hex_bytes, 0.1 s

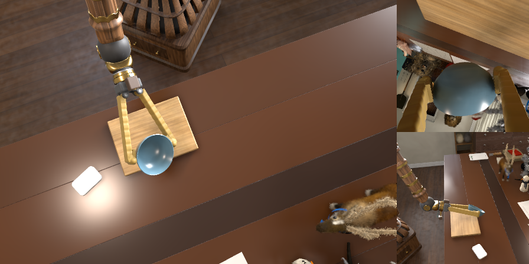R -147 851 150, 32 32 -89, 77 46 45, 116. Camera 964, -1 97 24, 100 1 0

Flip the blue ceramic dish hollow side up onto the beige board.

86F8387B27E78189A652C
